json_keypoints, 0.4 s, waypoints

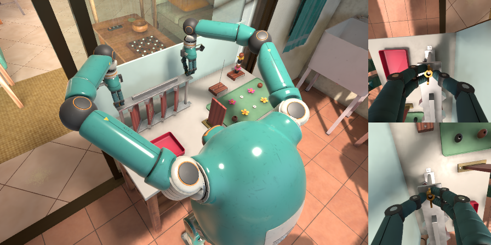R 572 -150 1065, -1 1 -100, -100 2 2, 7, tips 0 -14 145, 12 9 147, -12 11 147. L 543 243 1065, -1 0 -100, 100 -5 -1, 8, tips 0 13 145, 12 -12 146, -12 -11 146. Base. Camera -167 390 1746, 52 -38 -77, -54 -84 5
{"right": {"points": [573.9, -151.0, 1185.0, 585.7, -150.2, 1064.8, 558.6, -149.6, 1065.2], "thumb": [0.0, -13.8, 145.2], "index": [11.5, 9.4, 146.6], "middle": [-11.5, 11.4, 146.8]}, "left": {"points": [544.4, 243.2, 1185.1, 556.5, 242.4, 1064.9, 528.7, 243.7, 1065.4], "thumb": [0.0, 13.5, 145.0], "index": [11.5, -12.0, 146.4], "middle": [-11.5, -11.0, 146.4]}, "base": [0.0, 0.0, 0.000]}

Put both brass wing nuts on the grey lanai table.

{"right": {"points": [573.8, -151.2, 1196.5, 582.0, -150.3, 1076.4, 562.0, -149.8, 1076.7], "thumb": [0.0, -5.3, 141.8], "index": [11.5, 4.6, 144.9], "middle": [-11.5, 3.5, 143.9]}, "left": {"points": [544.4, 243.4, 1196.5, 552.5, 242.7, 1076.3, 532.5, 243.4, 1076.6], "thumb": [0.0, 7.7, 142.6], "index": [11.5, -7.5, 145.0], "middle": [-11.5, -7.9, 145.1]}, "base": [0.6, 0.5, -0.001]}
